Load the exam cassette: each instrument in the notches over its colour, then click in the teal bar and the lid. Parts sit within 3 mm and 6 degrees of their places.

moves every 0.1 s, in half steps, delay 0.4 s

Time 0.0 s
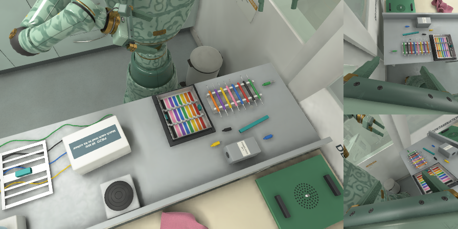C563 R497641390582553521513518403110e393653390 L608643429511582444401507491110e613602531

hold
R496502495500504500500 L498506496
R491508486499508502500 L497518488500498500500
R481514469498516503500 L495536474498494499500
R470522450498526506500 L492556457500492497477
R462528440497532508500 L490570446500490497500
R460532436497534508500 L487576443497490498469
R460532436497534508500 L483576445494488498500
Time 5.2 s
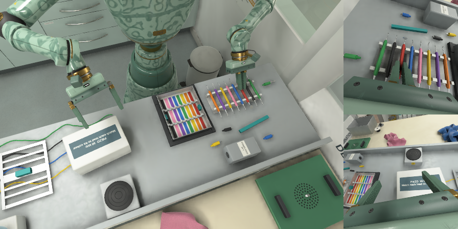C563 R459670330542567438417500444110e378650404 L593712388523574436406500467008e619659482

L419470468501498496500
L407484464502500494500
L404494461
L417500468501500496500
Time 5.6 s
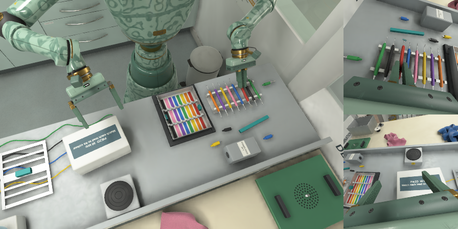C563 R459670330542567438417500444110e378650404 L590706387522574436406500467010e619659480

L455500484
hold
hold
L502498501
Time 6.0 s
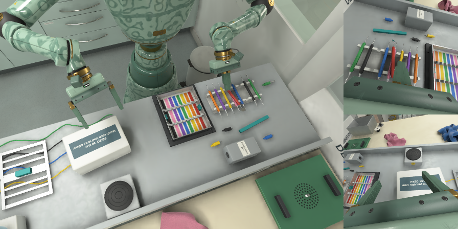C563 R459670330542567438417500444110e378650404 L571703379525574437406503466000e608670464

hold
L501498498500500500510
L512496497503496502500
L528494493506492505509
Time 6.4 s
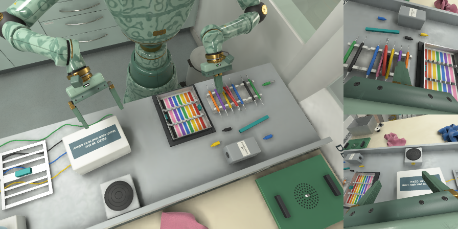C563 R459670330542567438417500444110e378650404 L565703377526573437406505466000e604673459

L549496484513486510500
L564502478515482514500
L564514478515482514500
L553522482513486512500
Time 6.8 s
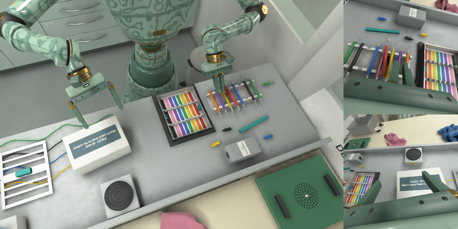C563 R459670330542567438417500444110e378650404 L566702377526574438406505466010e604672459

L529526491508492506500
L508526499
L500522500
L500516500500500500500
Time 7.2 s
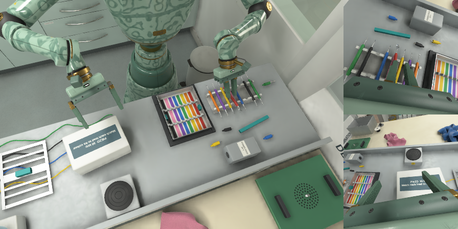C563 R459670330542567438417500444110e378650404 L578703372526582449411501455019e606668457

L499510502
hold
hold
L500498500
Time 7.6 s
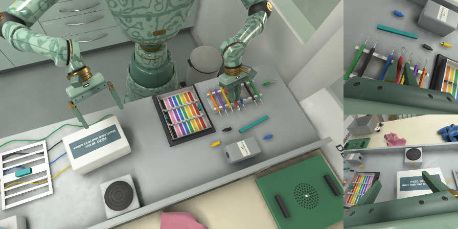C563 R459670330542567438417500444110e378650404 L582709371526585453413500451019e606668457

hold
L500498500500500500481
hold
hold
hold
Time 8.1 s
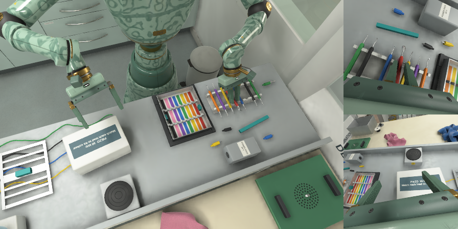C563 R459670330542567438417500444110e378650404 L582710371526585453413500451019e606669458

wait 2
R504496501495498496500 L499484502
R508490499492494491500 L497468500499500502500
R511484498485490486500 L485458494496504512500
R514480498480488480500 L471456486492508524500
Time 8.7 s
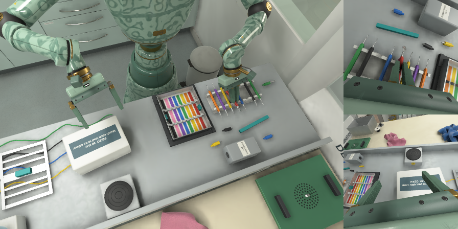C563 R459670330542567438417500444110e378650404 L582710371526585453413500451009e606669458

R513478502478486476500 L463464480490510530500
R511476506479484475490 L458474479491510533500
R507474508480482473500 L458480479489510534500
R502472511483482472486 L458482479488510533500
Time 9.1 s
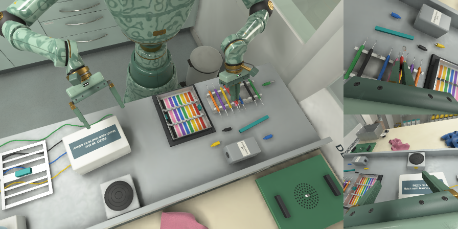C563 R461668330550558436420502439110e377651406 L580703370520585451412493453009e607667457

R498474516486482472500 L460484480489510532500
R496474519489482472490e475464521 L460486480489510532500
R496476519496484472500e482474517 L463488483490508530500
R496478519502486474500 L466488482490508527500
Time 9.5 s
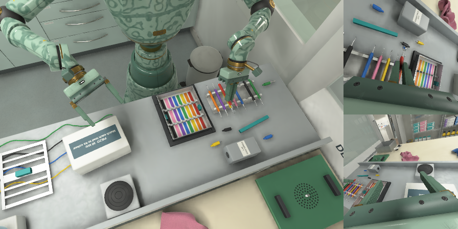C563 R463663331567537436429506430090e373652413 L571698365495583444414469461009e608666457

R499480524506486475490 L466490482491508526500
R505484534513488472500 L461490481490510530500
R511490538519490471491 L460488480489510532500e480524500
R521498538526494475500 L458488479488510533500
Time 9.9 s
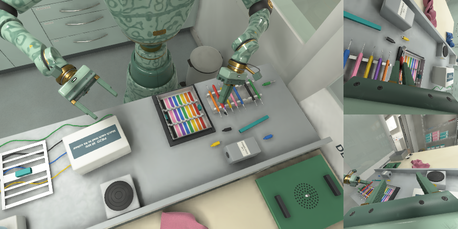C563 R463658334579521443440513421080e369646418 L564695361476576439420449469009e607668458

R530506537530498480490 L457488481489510534500
R537512535531502481500e489474492 L458486479489510534500
R542516531530504483490e488458476 L461488481490510530500
R544516525526504489500e490444460 L469490485491506523500
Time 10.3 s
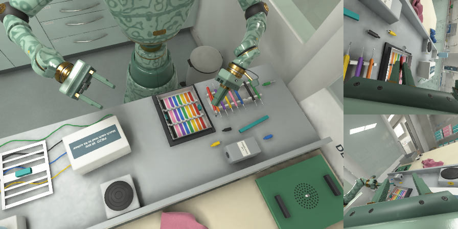C563 R464655342587508451452535420061e371657424 L555693356454562436433429480009e604671458

R540514520522504491500e494434451 L475490487493504520500
R536514519522504491490e503440450 L480492490494504518500
R537520517523508492500e512464454 L485494494496504512500
R544526518523510492500 L488496496497504508500
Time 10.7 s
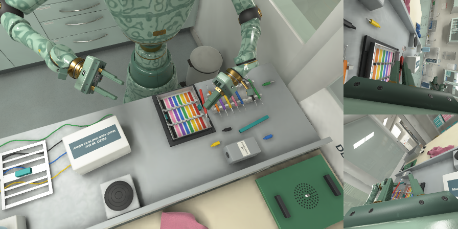C563 R471657348587507452457556430041e369653422 L547691352438546436449415489009e598676456

R555530520525510493491 L491494496498502506500
R571538522529510494500
R584542525532512494500 L500498500499500502500
R591546525532512491500
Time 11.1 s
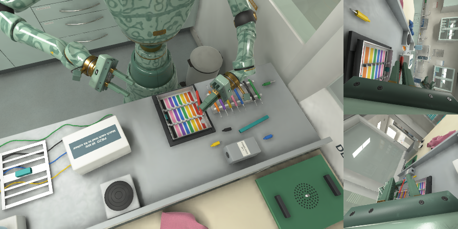C563 R481661352585509448458571443031e370642412 L542689350431534437460408494009e594679455

R595546523530514493500
R595546520528514493500 L499498502
R591542518524514495500
R581536515521512495500
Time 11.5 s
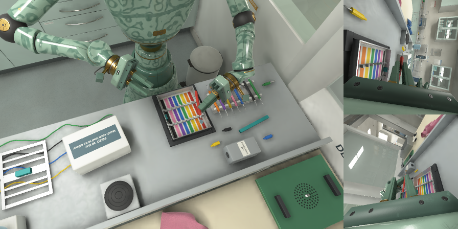C563 R497670356581515444459584464022e380650402 L541689349430532437462408496009e593679454

R568530513518510496500e578544496
R553526509512508497500
R540518507508506499500
R522510504
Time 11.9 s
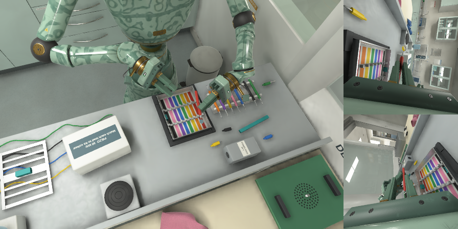C563 R517679360576523439461591485022e401668396 L541689349430532437462408496009e593679455

hold
hold
hold
hold
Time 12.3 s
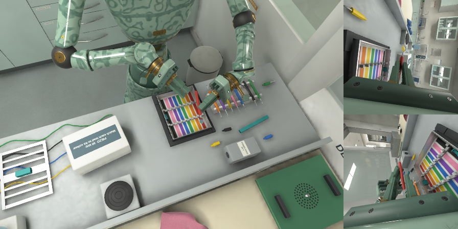C563 R528685362573527438462592495022e415676396 L541689349430532437462408496009e593679455

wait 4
R497498500
hold
hold
R500500500
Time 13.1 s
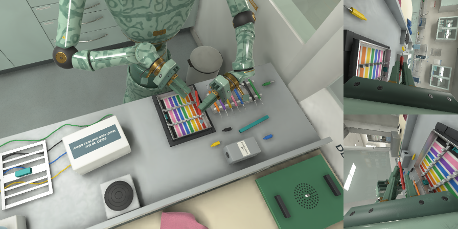C563 R528685362573527438462592495022e416676396 L541689349429532437462408496009e593679455

hold
R500500500500500500497
R507502498
R518504493
R527508490
R533510492500498500500
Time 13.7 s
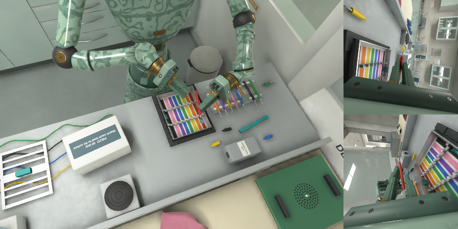C563 R528685361573527438462592495022e416676396 L541689349429532437462408496009e593679455

R530510497
R523508499
R512504501
hold
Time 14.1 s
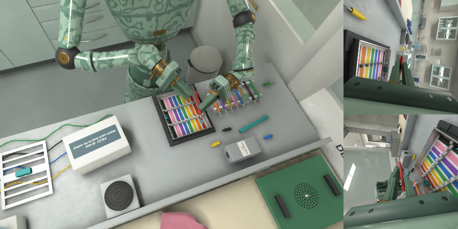C563 R530686360573527438462592495019e419677395 L541689349430532437462408496009e593679455

hold
R499498502501500498481
hold
R500500500500500500500
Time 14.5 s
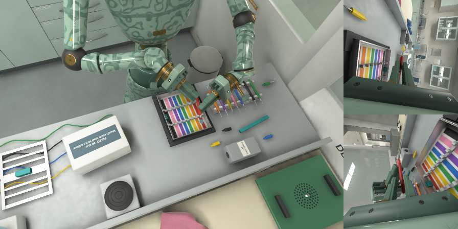C563 R536688359574527438462592495019e424678395 L541689349429532437462408496009e593679455

hold
hold
hold
L499500502500502500511
hold
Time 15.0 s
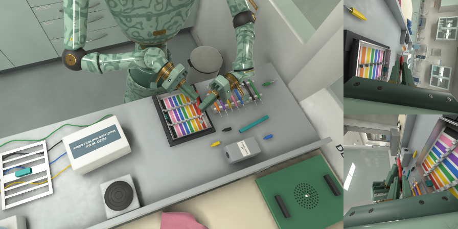C563 R536688360574527438463593495008e424678395 L541689349430532437462408496009e593679455

L500498500500500500500
L500498500
R500498503 L503498502
L516492505
L534488508501500496500
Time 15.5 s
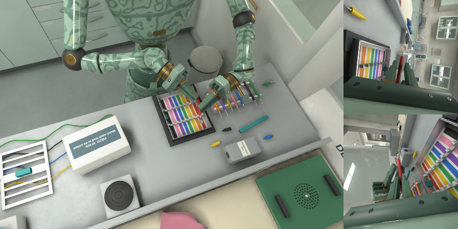C563 R536688359574527438462593495008e424678395 L541689349429532437462408496020e593679454

L554488518501496486500
R500500500499500502500 L565492530503494475500
R500502503498500506500 L560498537504492468500
R500506503498498513500 L551504535503492465500
R502508504495496521500 L544510535503490465500
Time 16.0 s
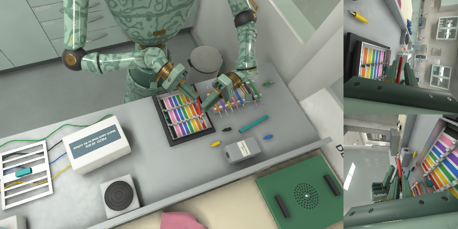C563 R536688360574527438463593495008e424678395 L544688350429532437462408496020e595678455

R502512507491496528500 L541512535503490465500
R504512508491494533500 L540514537503492465500
R504512508492494534500 L539514534503492465500
R502512507492494534500 L538514533503492465500
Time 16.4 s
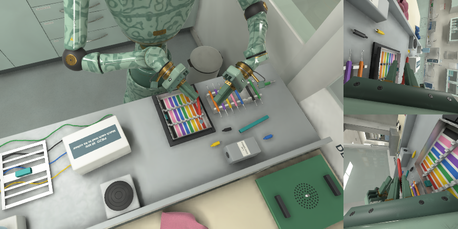C563 R537688360573529438460591494008e424677394 L556687356440546434445417492020e605672462

R502512507492494534500 L535516533503490465500
R504512508492494534500 L534516535503490465500
R506512509492494534500 L534518535503492465500
R504512508491496533500 L537520535503492465500
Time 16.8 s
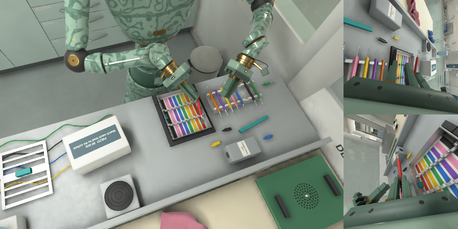C563 R538691361567542439439578487008e429673390 L566690364462563432424437485020e611668469

R505514506491496533500e538486489 L535522533503490465500
R504518508491494533500 L535524533503490465500
R504518508492494534500 L533524532505490466500
R504520508492494534500 L532524531504492468500
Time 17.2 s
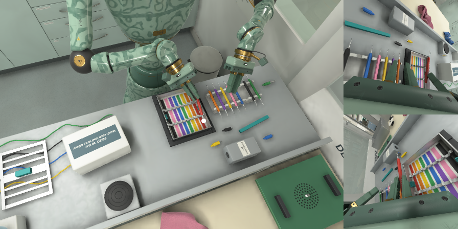C563 R538694363558554439422559479008e435670387 L574693372484572432411459478020e614666473

R505522506492494531500 L529524529503492472500
R505524506493496530500 L522518521503494480500
R505524506493496527500 L513512512502496487500
R504518505494496518500 L506506505
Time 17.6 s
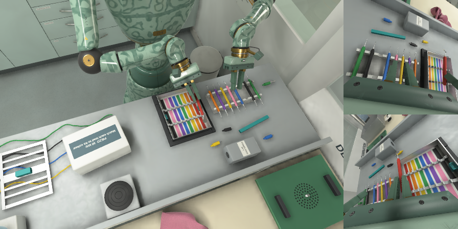C563 R539698364547562438412540473008e444668385 L581698378505574433406481472020e614666477

R502512504497498510500
R499504502
R499500502499500502500
hold
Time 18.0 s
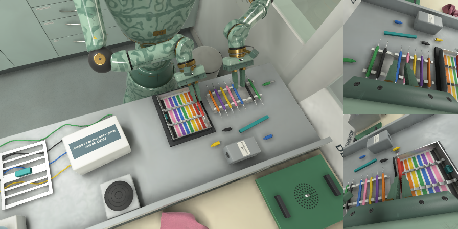C563 R541703366533569435406514468008e452667386 L587703384522573436406499466020e614667479

hold
hold
hold
hold
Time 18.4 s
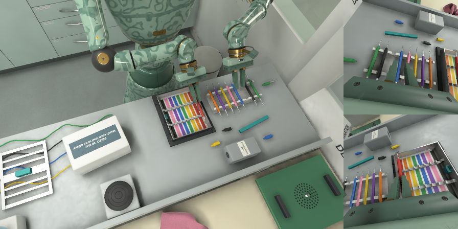C563 R541705366530569435406509467008e454667387 L587703384523573436406500466020e614668479

R499510504503498500500
R498520509504496501500
R496530509
R496536509502498501500
R498530506502498501500
R500518503
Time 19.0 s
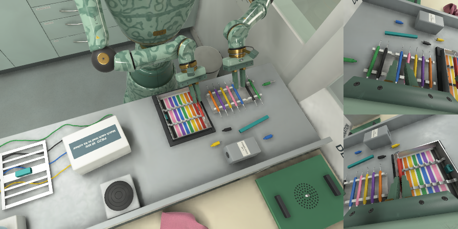C563 R541706367531570436406509466008e454668387 L587703384523573436406500466020e614668479

hold
R500502500500500500510
R500500500500500500505
hold
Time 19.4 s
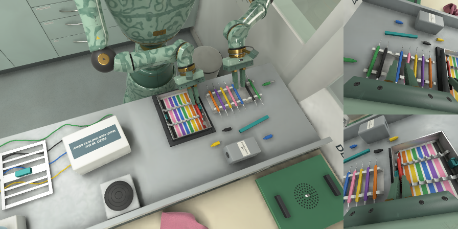C563 R541713368531571437407509464008e453669388 L587703384523573436406500466020e614668479

hold
hold
R500498503
hold
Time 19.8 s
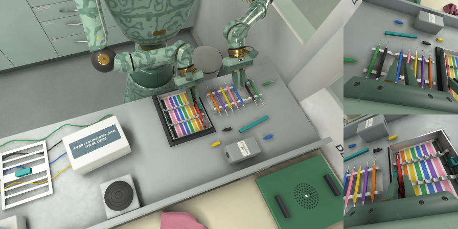C563 R540714368531571437407509465013e453670388 L587703384523573436406500466020e614668479

R502498501
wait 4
R500482500 L502510497
R497464500 L502522494
R490444497 L500530493500502500500
R479432492 L500534493
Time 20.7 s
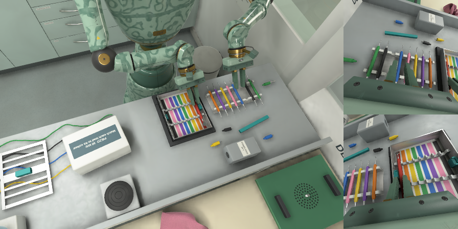C563 R541714368531571437407509465012e453670388 L587703384523573436406500466020e614668479

R451436481500502500500 L501530496
R429444472499506502500 L500522500
R413452466498506503500
R409460465496506502500
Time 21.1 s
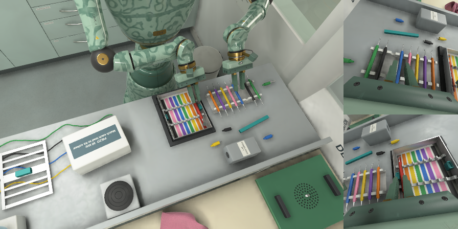C563 R540707368531571437407509464013e452668387 L588707382523573436406500467020e613669479

R407464464496508502500
R407466464498508503505
R407468464498508503500 L500500500
R406470463498508503506
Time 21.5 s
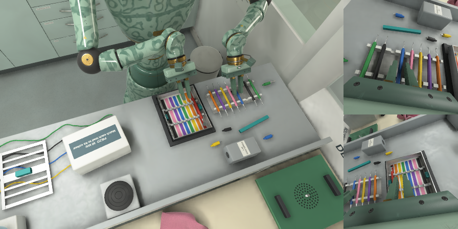C563 R526694363529571436406508467013e441665383 L588712382522573436406500467020e612670479

R406472463499506502500
R406472463499506502500
R406472463498508503500
R406474463498508503506
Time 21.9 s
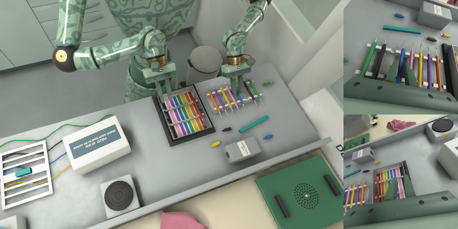C563 R509687356525570433405506471018e423660381 L588712382522573436406500467020e612670479

R406476463498506503500
R406476463499506502500
R406476463499508502500
R406478463496508502500
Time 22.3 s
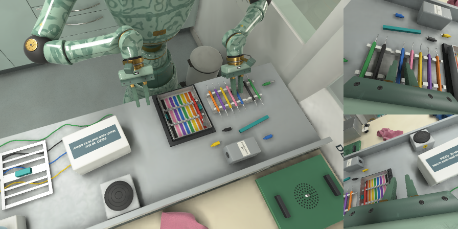C563 R486680347520569431403504476024e403652383 L588712382522573436406500467020e612670479

R412480464496506502500
R421484469499506502500
R441488479499504502500
R464492485499502502500
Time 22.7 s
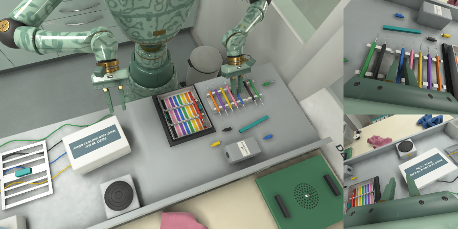C563 R466675339516568429402502480030e386642391 L588712382522573436406500467020e612670479

R483496492
hold
R499500502
hold
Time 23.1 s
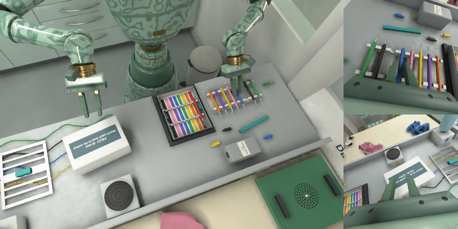C563 R449671332512567427401501484030e376635400 L588712382522573436406500467020e612670479

L500498500500500500480
hold
hold
L499500502
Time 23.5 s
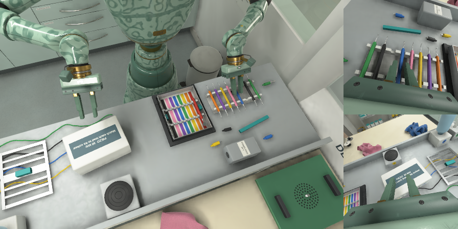C563 R447671331512567427401500484030e375634401 L588712382522573436406500467020e612670479

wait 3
L500482500
L496464499e499498494
L473450490
L445446480
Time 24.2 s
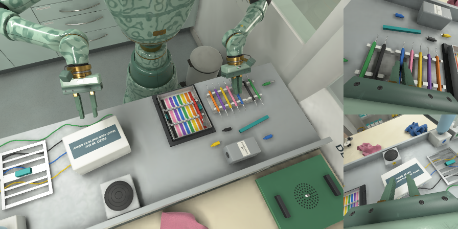C563 R447671331512567427401500484030e374634401 L587712382522573436406500467009e612670479

L423456470
L406472465
L400488463
L401494462
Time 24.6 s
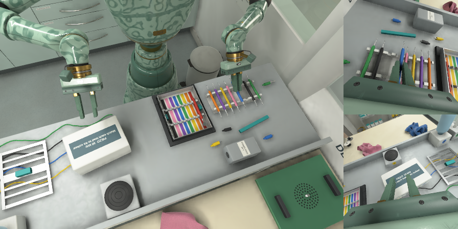C563 R447671331512567427401500484030e375634401 L583704380522573436406500467009e611670477

L402502465
L402508465
L402514465
L403518463
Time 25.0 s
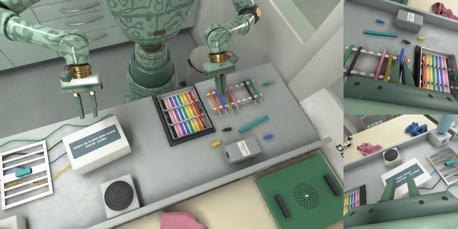C563 R447671331512567427401500484030e375634401 L564699373523574436406500467009e599678462

L409524468
L421526472499500502500
L443522480
L464518488
